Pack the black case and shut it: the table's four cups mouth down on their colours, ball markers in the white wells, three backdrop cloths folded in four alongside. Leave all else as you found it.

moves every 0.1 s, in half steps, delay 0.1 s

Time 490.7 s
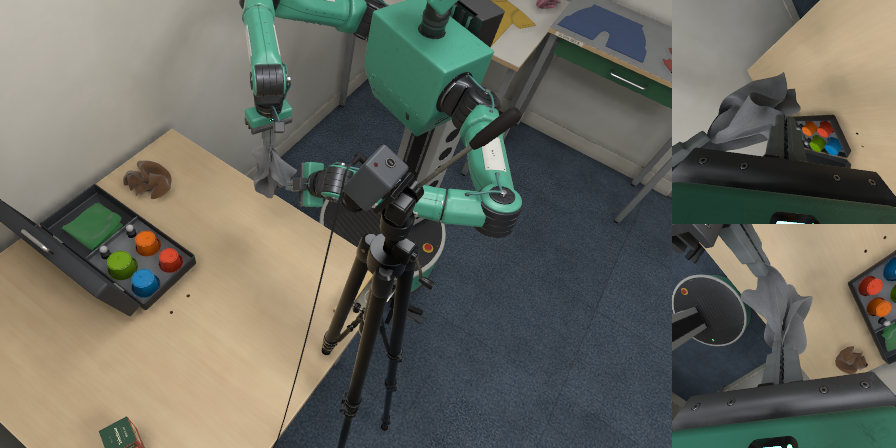C554 R480751488500600500414500450002e468701581 L494770471446569548504559419002e615724426

hold
hold
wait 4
R499496504500500500509
hold
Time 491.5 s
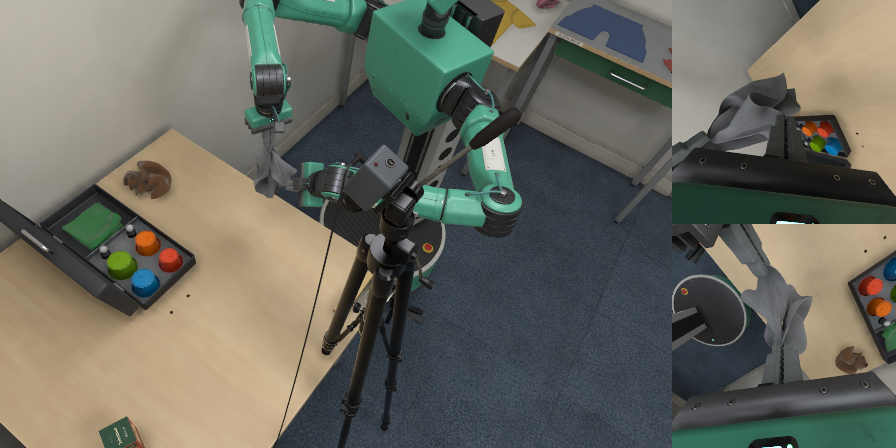C554 R480751488500600500414500450002e468701581 L494770471446569548504559419002e615724426

hold
R501498502
hold
hold
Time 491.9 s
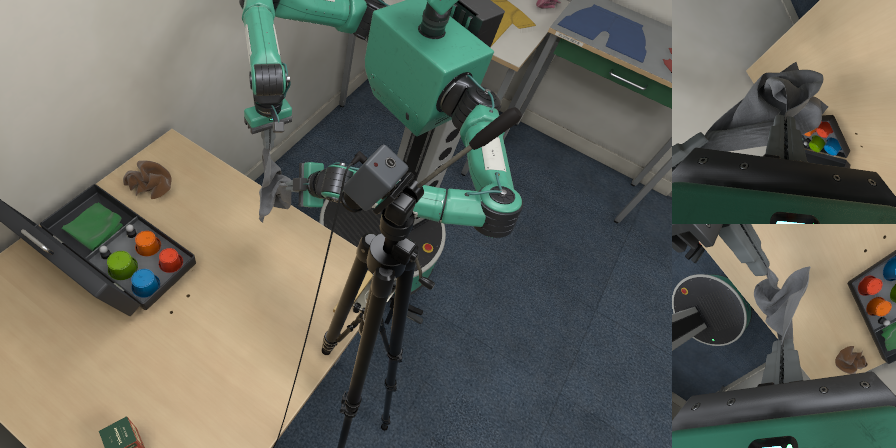C554 R480751488500600500414500450002e468701581 L494770471447570548504559419002e615724426

hold
hold
hold
hold
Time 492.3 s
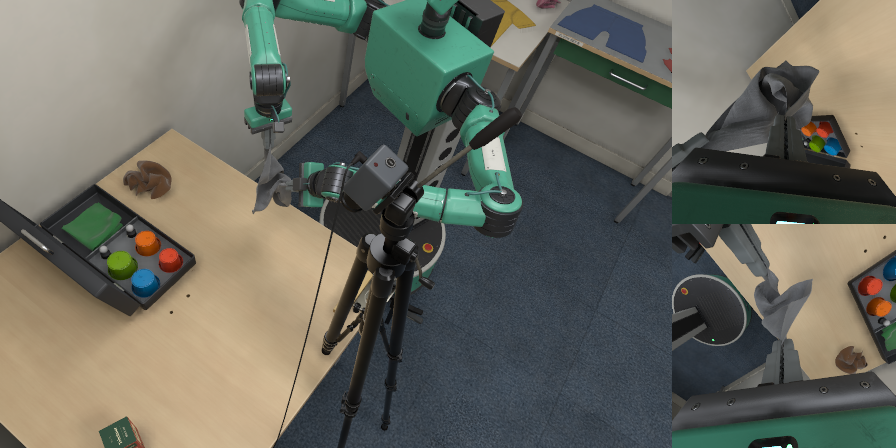C554 R480751488500600500414500450002e468701581 L494770471447570548504559419002e615724426

hold
hold
hold
hold
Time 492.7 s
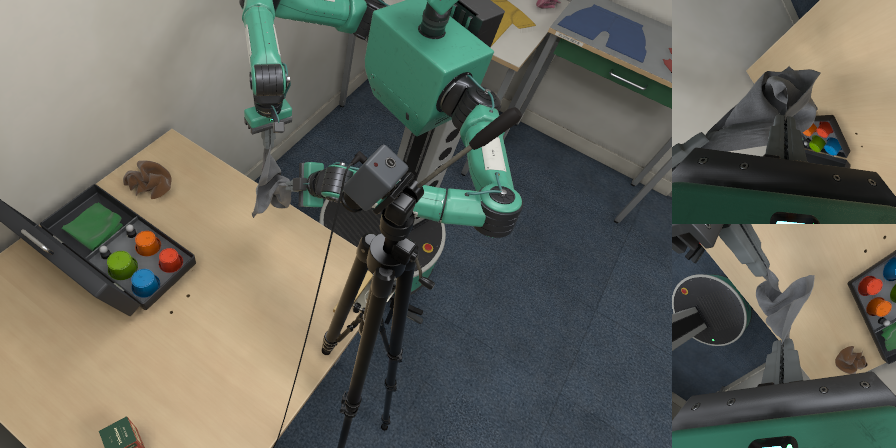C554 R480751488500600500414500450002e468701581 L494770471447570548504559419002e615724426

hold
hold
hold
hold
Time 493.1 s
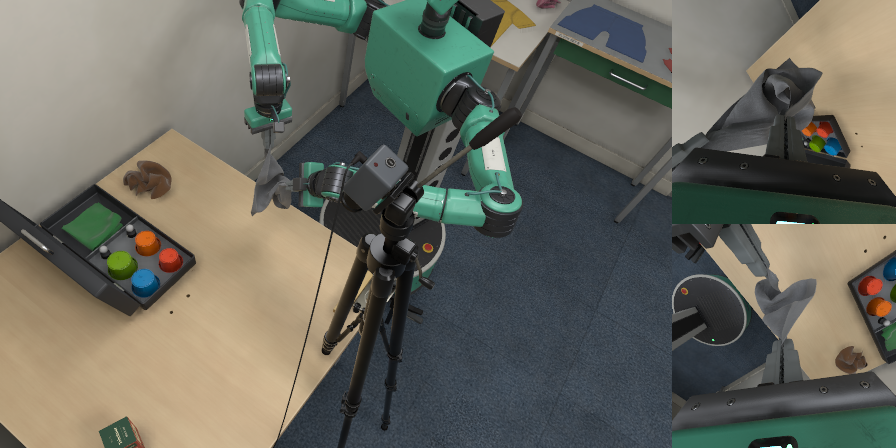C554 R480751488500600500414500450002e468701581 L494770471447570548504559419002e615724426

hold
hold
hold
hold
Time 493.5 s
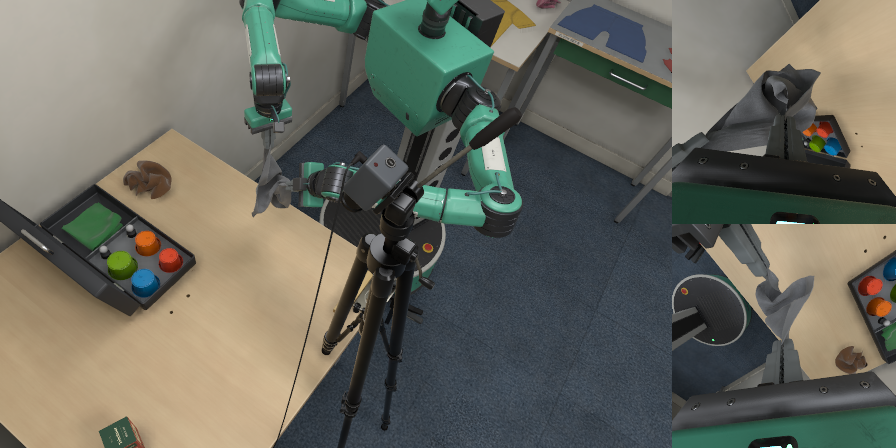C554 R480751488500600500414500450002e468701581 L494770471447570548504559419002e615724426

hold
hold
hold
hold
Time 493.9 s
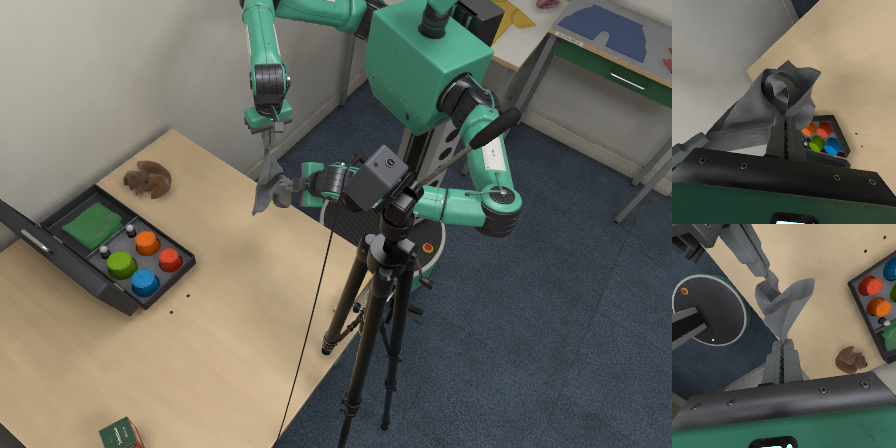C554 R480751488500600500414500450002e468701581 L494770471447570548504559419002e615724426

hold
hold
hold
R501498504500500500490
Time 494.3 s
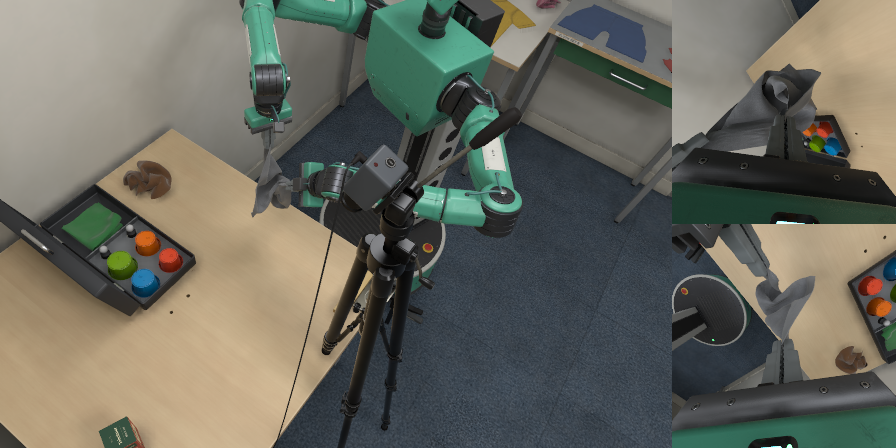C554 R480751488500600500414500450002e468701581 L494770471447570548504559419002e615724426

hold
hold
hold
hold
hold
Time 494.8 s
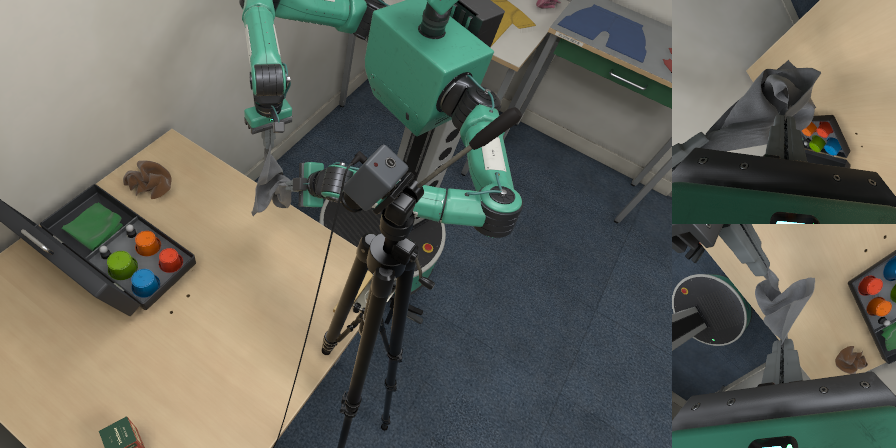C554 R480751488500600500414500450002e468701581 L494770471447570548504559419002e615724426

hold
hold
hold
R502500509500504500500 L498500500494506499500
R504504517500508500500 L493500494491512496500
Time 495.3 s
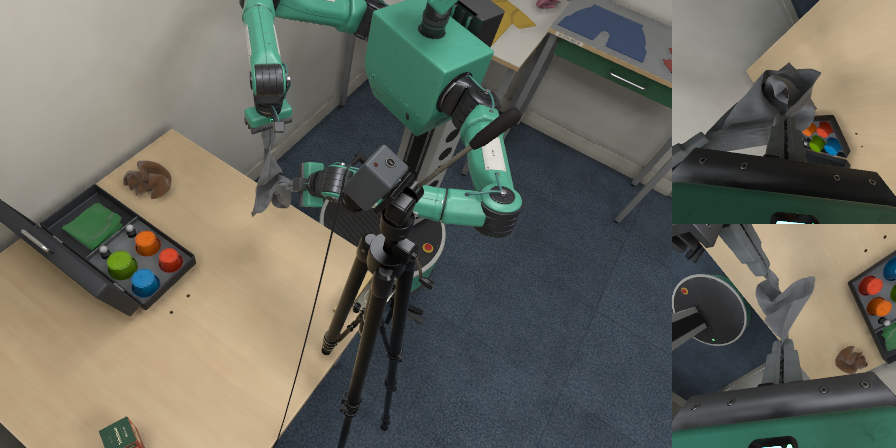C554 R480751488500600500413500450002e468701581 L494770471447570548504559419002e615724426

R504506526498512500500 L488500489485520494500
R504508532498514500500 L485500484481526493500
R506508533500516500500 L484502482481528493500
R508508533500516500500 L484502480481528493500
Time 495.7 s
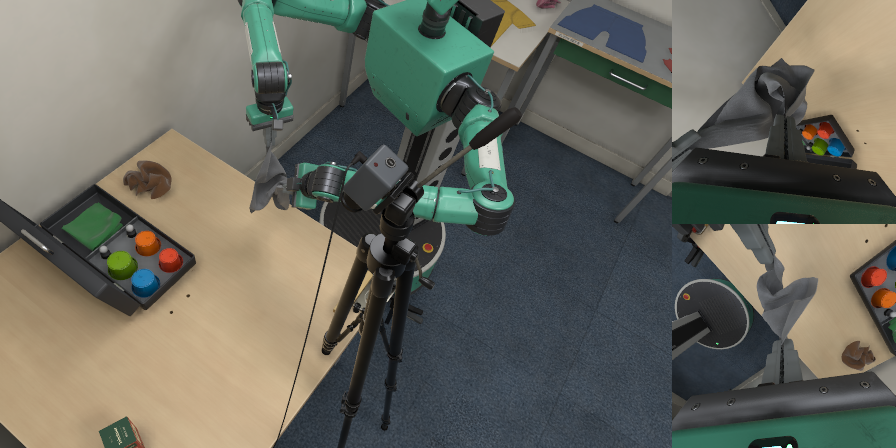C554 R480753493500600499409500458002e466701587 L492771467457577547493549413002e607723428

R509508531500516500500 L486502482479526493500
R508508533500516500500 L485502484479526493500
R508508533500518500500 L483502487479528493500
R506508534500518500500 L484504492481530493500
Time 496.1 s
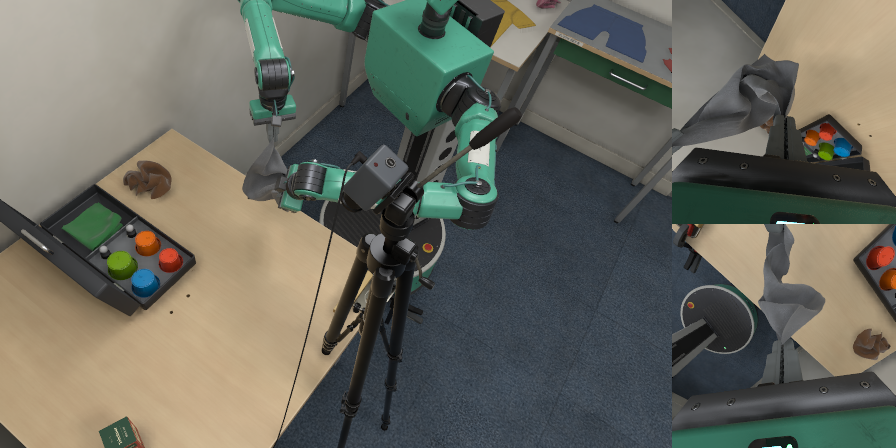C554 R482755499500600499405500469002e464700592 L489772463471585543478538410002e597721430

R506508533500516498500 L486502497482530498500
R506508533500516498500 L488502497485530502500
R509510531500516500500 L490502500486532505500
R509510529500516500500 L491504502486532505500e468498513
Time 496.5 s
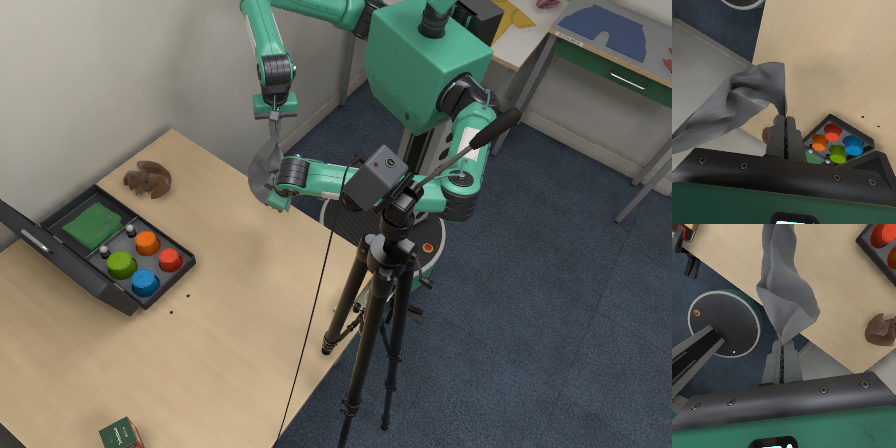C554 R483757506500600499402500481002e462700597 L485772462480590538459528413002e589720433

R510512525500516500500 L491504504486532505500e470496513
R511512523500518500500 L489502503486532505500
R508510518500518500500 L489502503486532505500
R507508514500516500500 L488504505486532505500
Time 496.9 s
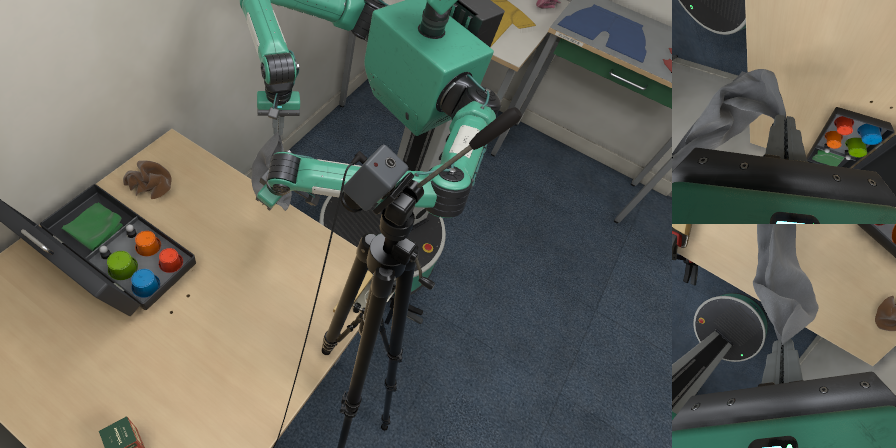C554 R485760510500600499400500493002e461700601 L483773462486593534439518423002e584719435

R507510512500516500500 L488504505488532505500
R510510511500516500500 L490504506488532505500
R508508510500516500500 L488502505486532505500
R508508510500516500500 L488502505486530505500
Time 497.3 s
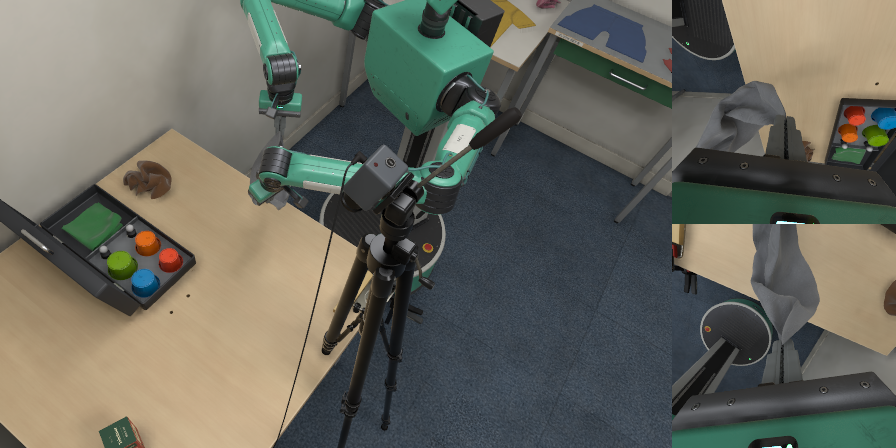C554 R486763512500600499400500505002e460700602 L480775462490595528422510438002e579719437

R508510510500518500500 L490504506486530505500
R510510511500518500500e502496500 L490504506486532505500
R510510509500516500500 L490504506486532505500
R510510509500516500500 L490502508486532505500
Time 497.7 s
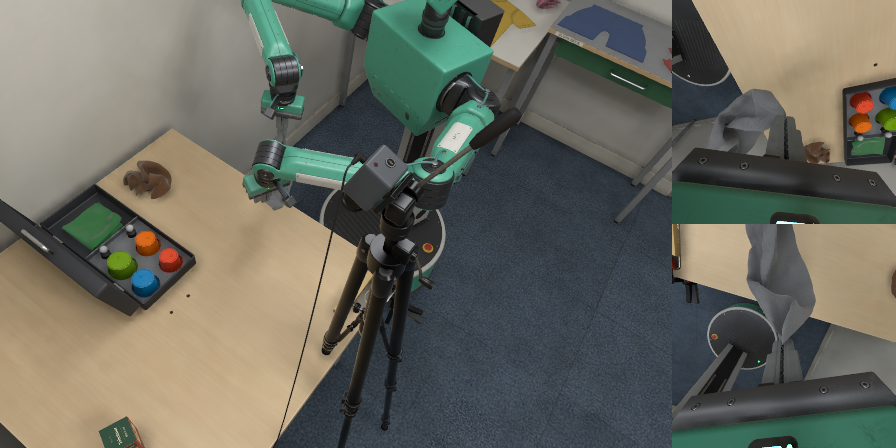C554 R488765514500600500401500517002e461699603 L478776463492597521410502457002e575719440

R510512509500516500500 L490502508489532503500
R508512510500516500500 L487504509489534501500e473498518
R508512508500516500500 L489504510491534502500e471498517
R510510509500518500500 L489502510491534502500
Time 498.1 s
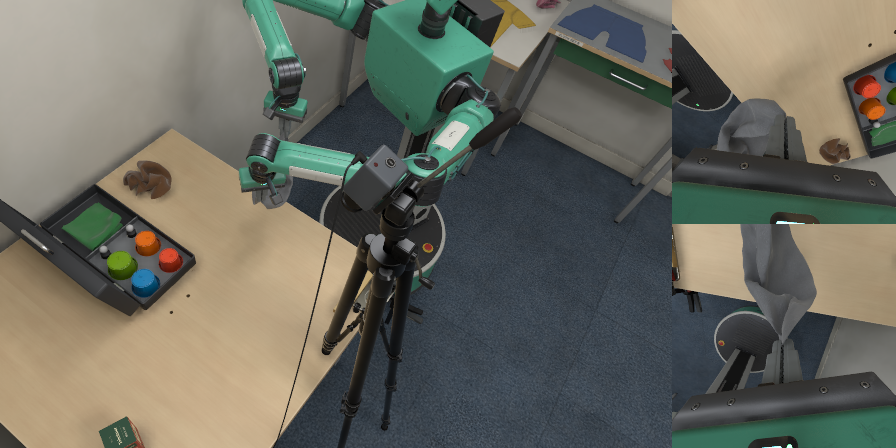C554 R489768515500600500404500528002e461699603 L475777465495599514402498480002e570718442

R513510507500518500500 L491502510494534500500
R511510507500516500500 L491504512494534500500
R511512507500516500500 L491504512494532500500
R511512507500516500500 L491504512492532500500
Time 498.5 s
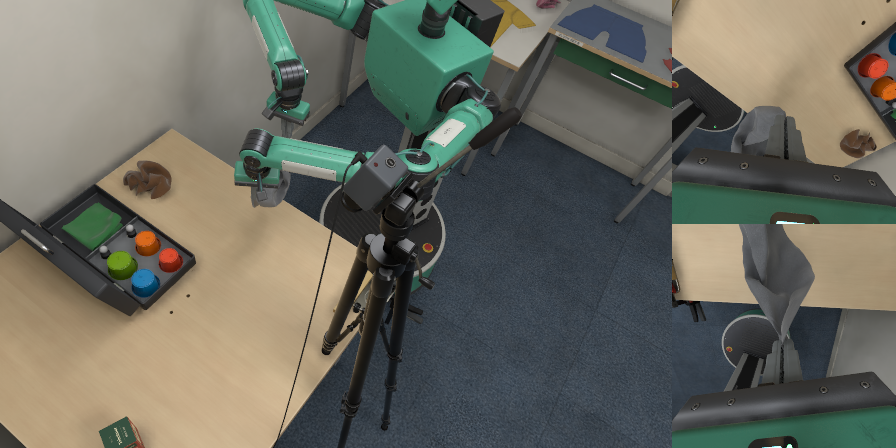C554 R491770517500600500408500539002e461699603 L473778467497599511400497505002e566719445

R515516508500514500500 L491502512492534500500
R519520507500512500500 L490502514492536500500
R521524507500512500500 L491502512494534500500
R521522505500512500500 L491504512494534500500
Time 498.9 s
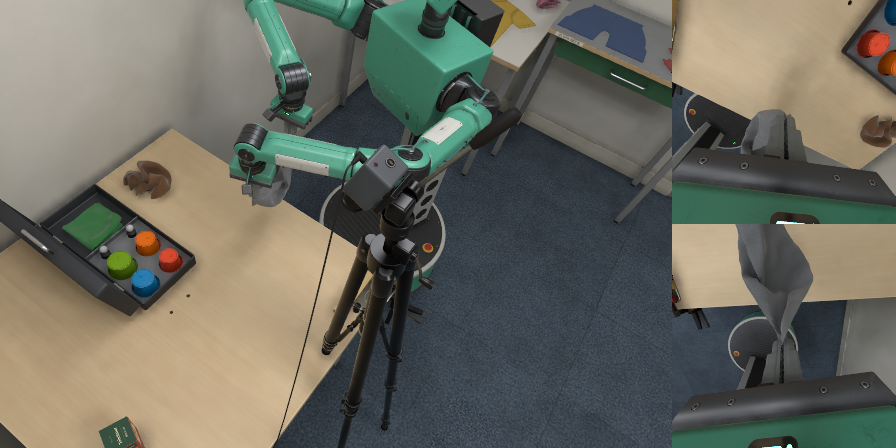C554 R494774518500600500413500548002e461700602 L470779469499600506404498529002e562719448

R522522503500510500500 L491504512494534500500
R522522503500510500500 L491504512492532500500
R518520502500510500500 L494502509494526500500
R516514502 L496502509496522499500
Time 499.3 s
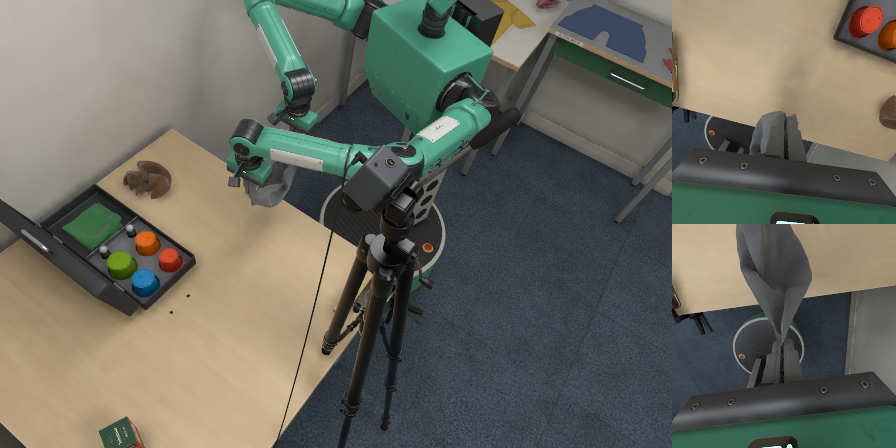C554 R498779518500600500417500555002e461701600 L468780471500600501414500551002e559720451

R510506502500504502500 L499500504498512500500
hold
hold
hold
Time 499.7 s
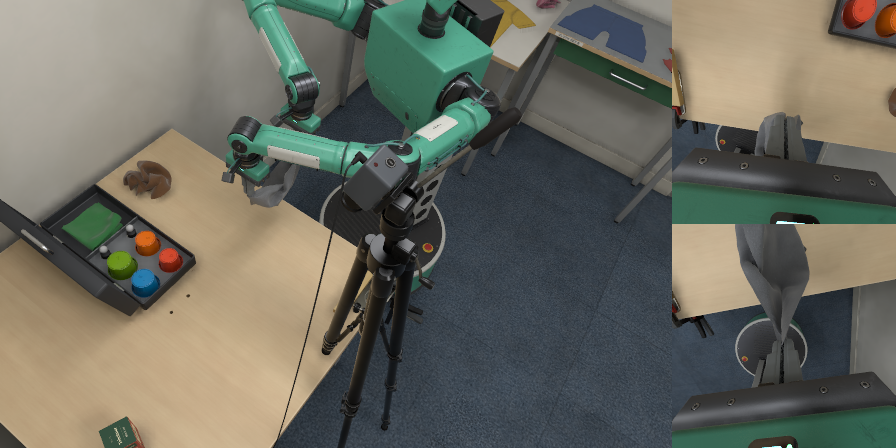C554 R499781519500600500418500557002e461701599 L468781472501600500418501557002e559720451

hold
hold
R502498499
hold
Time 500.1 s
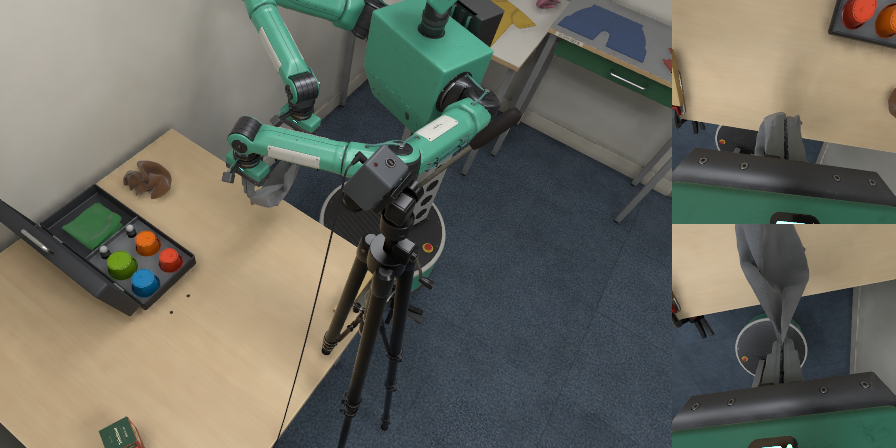C554 R499781518500600500418500557002e461701599 L468780472501600500418501557002e559720451

hold
hold
L502498500
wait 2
R498492501500496500500 L509502498502494500500
R492482500500492500500 L518506494505486503500
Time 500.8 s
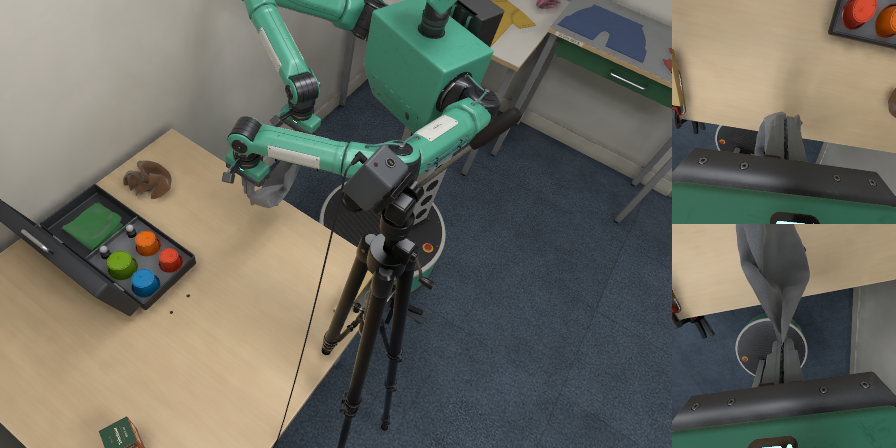C554 R499780518500600500417500556002e461701599 L468781471501600500417500555002e559720451

R488472497500488500500 L525510490509476504500
R486466497500484500500e502490507 L530512487513470505500
R484464498500484500500 L531514483514468503500
R482462498500484500500 L531514483514468503500e538510472
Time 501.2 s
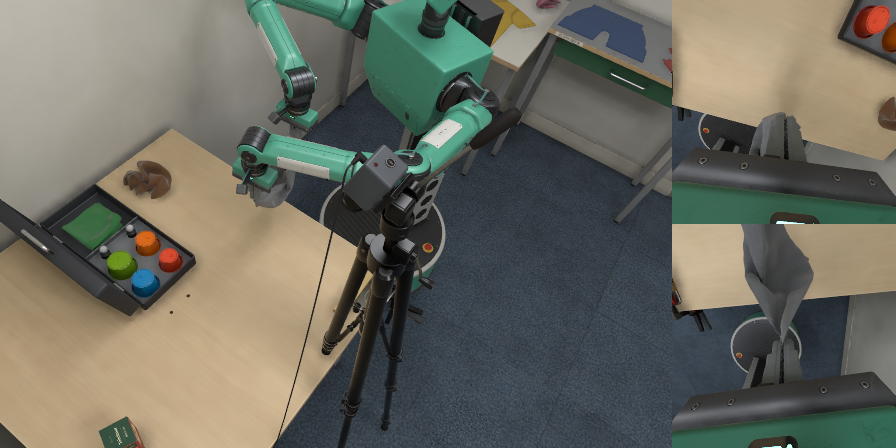C554 R496774518500600500412500547002e461699602 L473784468497600508408494538002e567723444

R483464496500482500500 L530514487513468505500
R481464495500482500500 L531514485513468505500
R483468494500482500500 L531512485513468505500
R484470492500482500500 L530514487514468503510
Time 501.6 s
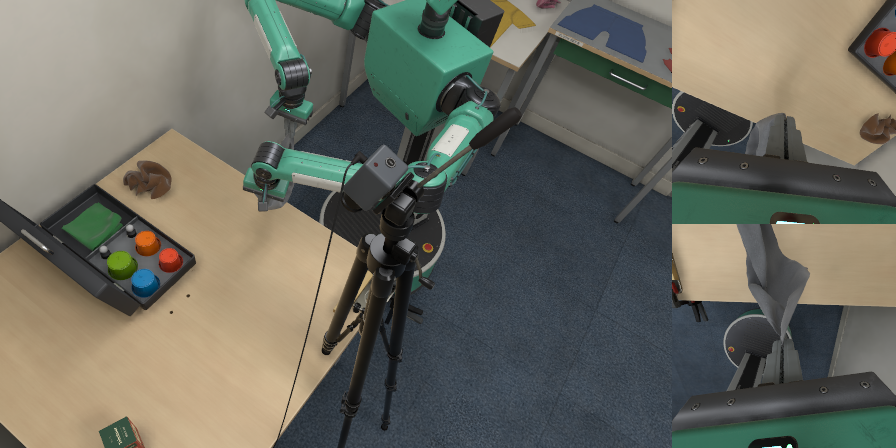C554 R492767516500600500407500536002e461698603 L479787465490598516402488515002e576725438

R486474488500482500500 L529514491514470503504
R486478488500480500500 L527514490516472504500
R488482489500480500500 L525512492515474506500
R489482487500480500500 L522512495517478506511
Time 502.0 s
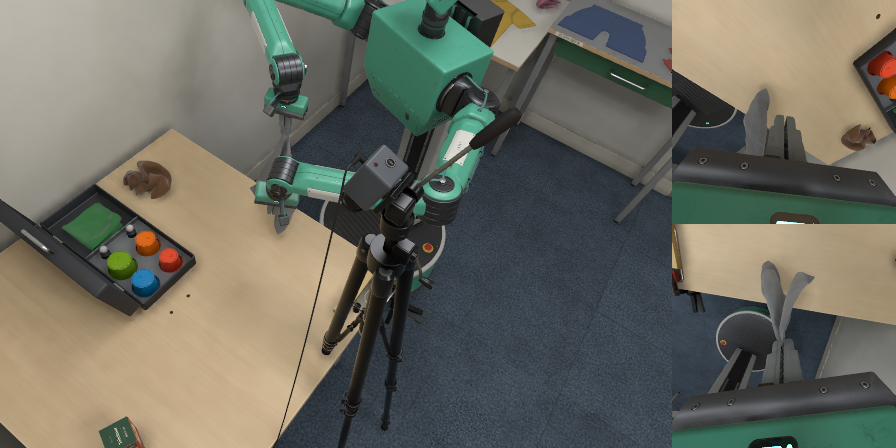C554 R489763514500600500403500523002e461698602 L485790463483596523401485493002e586728433

R489482487500480500500 L521512497517480506500
R487482484500480500500 L521510497517480504511
R487482484500478500500 L521510499517480504500
R487482484500478500500 L521510499517480506505
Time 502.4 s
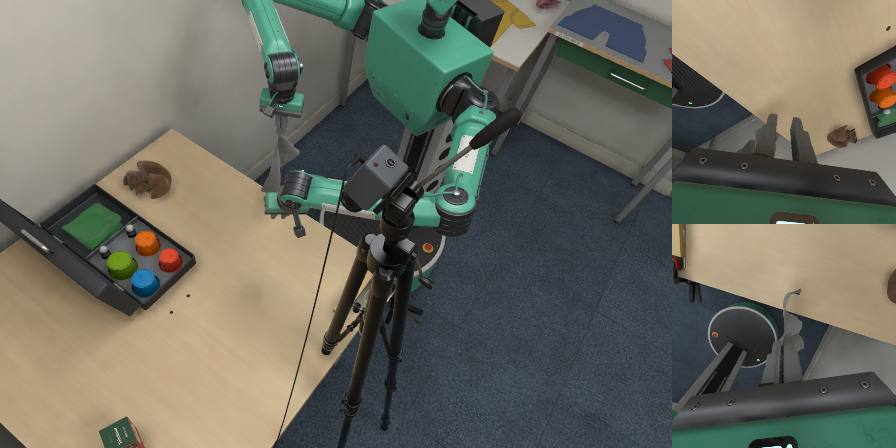C554 R486759510501600500400500508002e462699600 L489793462476592532404483476018e594733429

R487482486498480500500 L523512500517480506500
R487482486498480500500 L523512500517480506500
R487482484500480502500 L524512502521480507500
R490484483500480502500 L530514505526482511500
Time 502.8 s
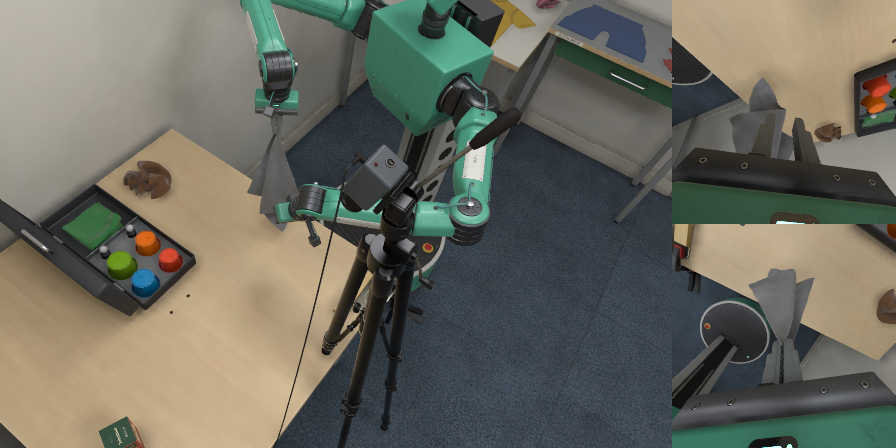C554 R483756506501600500400500493002e462699597 L493796461466585539410483460023e604737427

R490486483500480500500 L533516506528482513500
R488486483500480500500 L535516507528482513500e564532493
R490488483500480500500 L533514508528482513500
R490490481500480500500e508500477 L532516510528482511500
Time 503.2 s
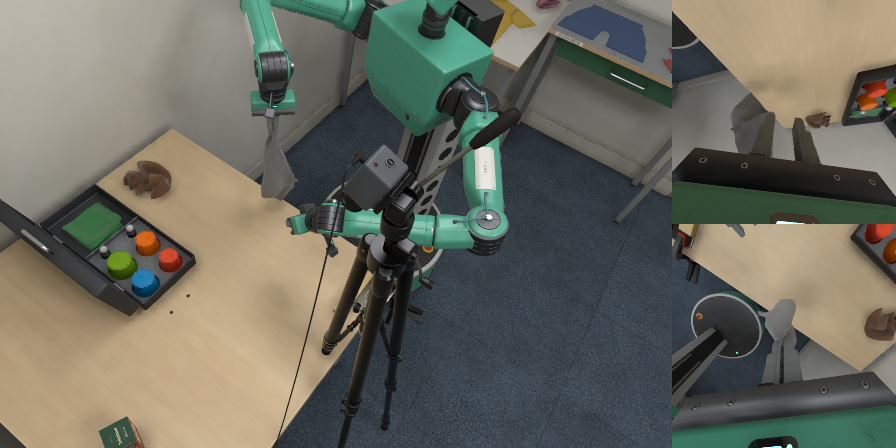C554 R481753502500600500402500479002e463700594 L500799462453573550418484446023e618744425

R491492479500480500500 L532514510528482511500
R493492480498480500500 L533514508528482513500
R493496480498480500500 L533514506528482513500
R491494479498480500500 L533514506528482513500
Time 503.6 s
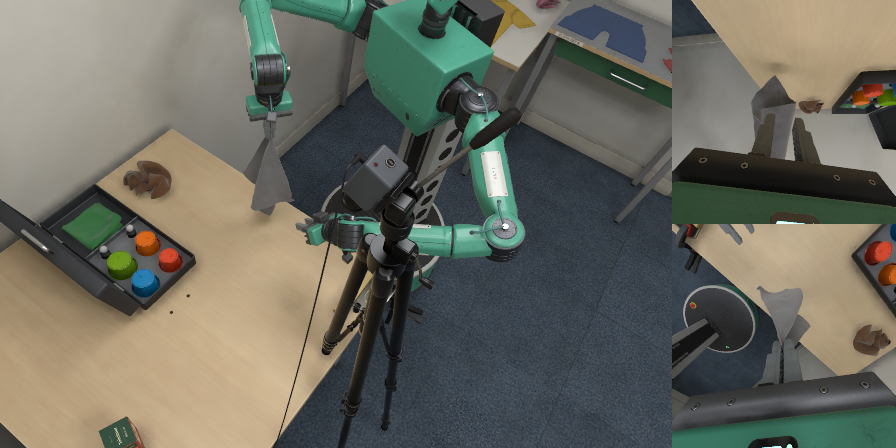C554 R479752497501600500406501465002e465700590 L507803463440557556427490433023e631751426

R491494477500480502500 L533514506528482513500
R493494480500480502500 L532514506526482511500
R496494484500484500500 L528512505522484510500
R497496489500488500500 L521508505516488508500
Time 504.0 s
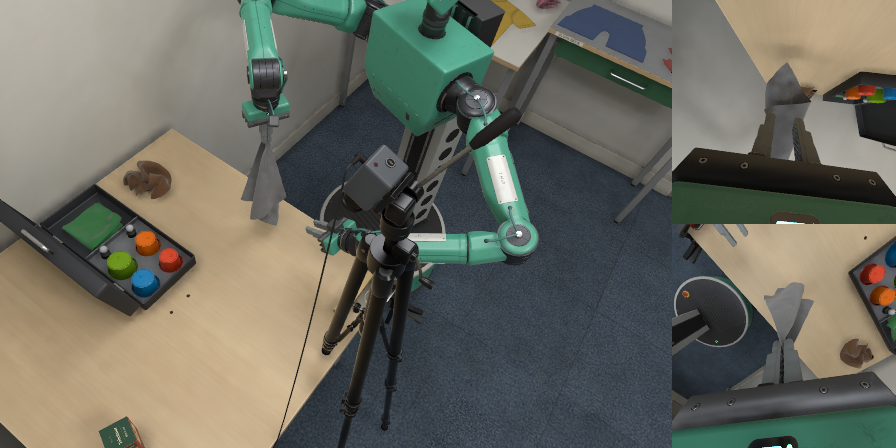C554 R477751492500600500412500453002e466702585 L513806464429541557437498423023e642758429

R497498495500492500500 L511502505
hold
hold
L500498502500500500500
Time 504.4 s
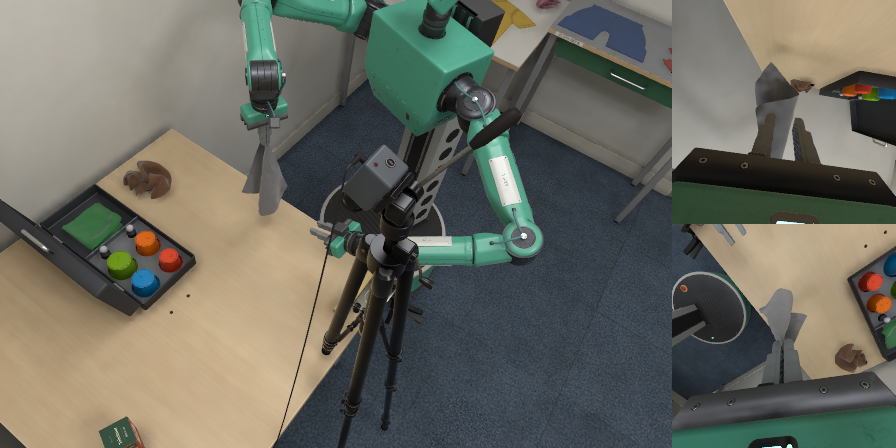C554 R477751491500600500414500449002e467702584 L515807464427538557439499421023e645759430

L501498502
hold
L501498504
R501498504
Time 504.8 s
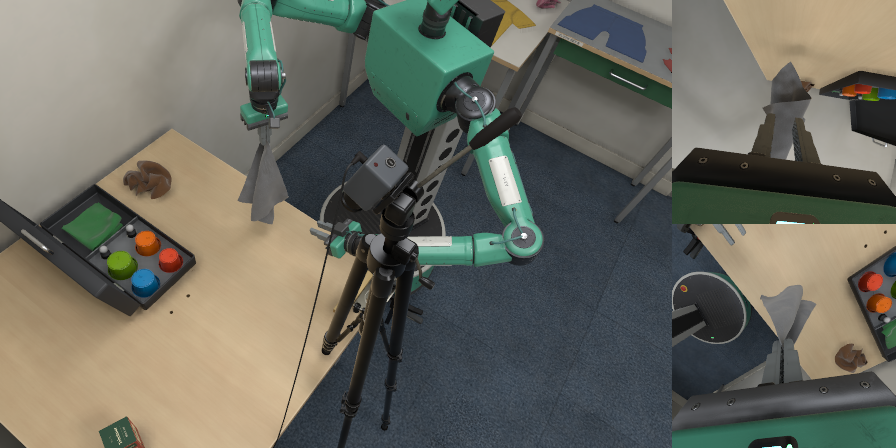C554 R477751491500600500414500450002e467702584 L515807464427537557439500421023e645760430

hold
R501498504 L501498504
hold
hold
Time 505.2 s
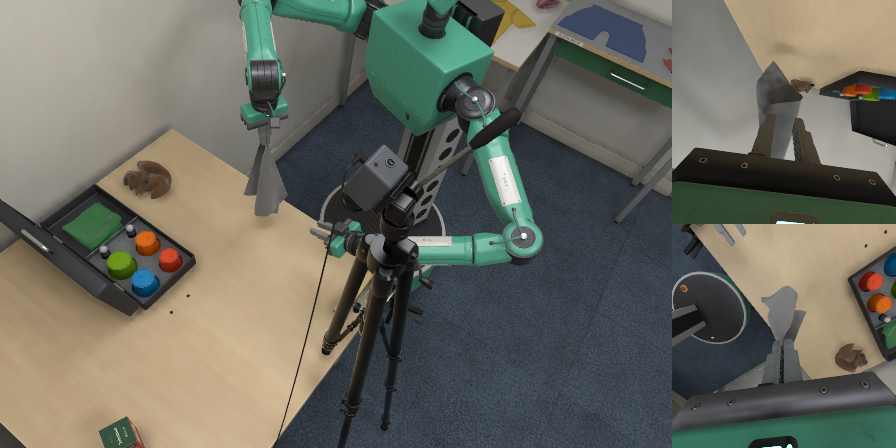C554 R477751492500600500414500450002e466702584 L515807464427537557439500421023e645760430

hold
hold
hold
hold
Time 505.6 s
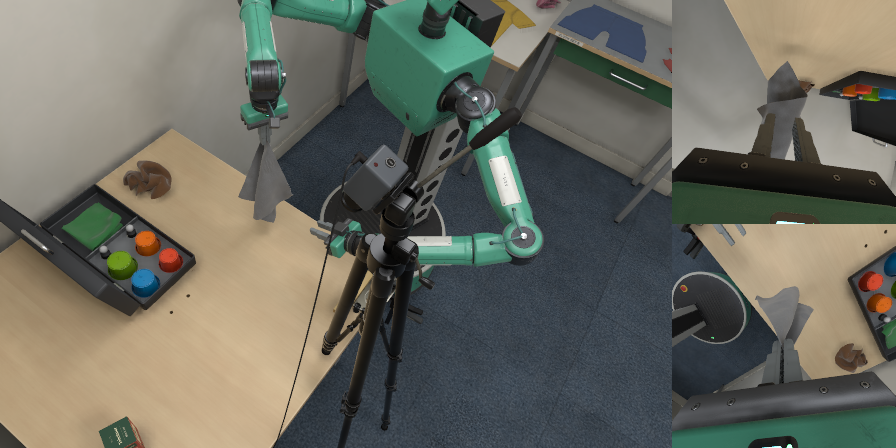C554 R477751492500600500414500450002e466702584 L515807464427537557439500421023e645760430

hold
hold
hold
hold
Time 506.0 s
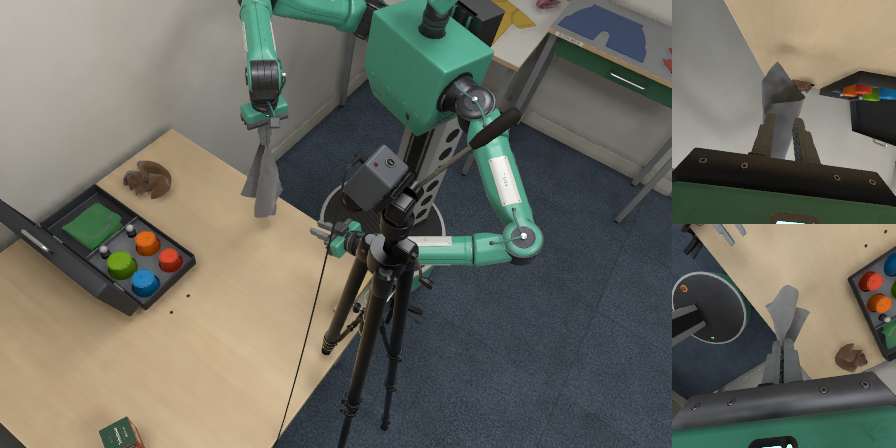C554 R477751492500600500414500450002e466702584 L515807464427537557439500421023e645760430

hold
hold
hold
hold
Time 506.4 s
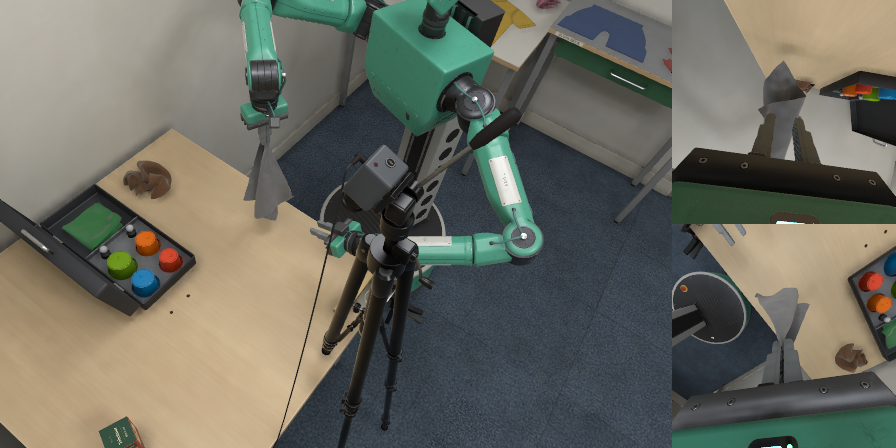C554 R477751492500600500414500450002e466702584 L515807464427537557439500421023e645760430

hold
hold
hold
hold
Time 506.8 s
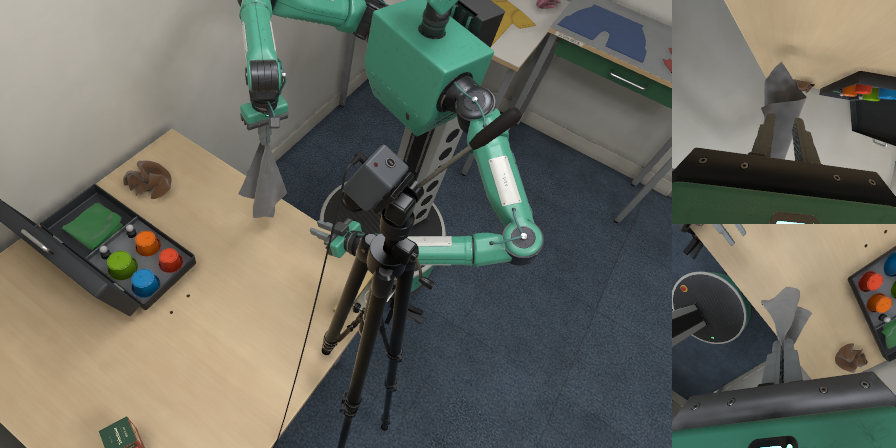C554 R477751492500600500414500450002e466702584 L515807464427537557439500421023e645760430

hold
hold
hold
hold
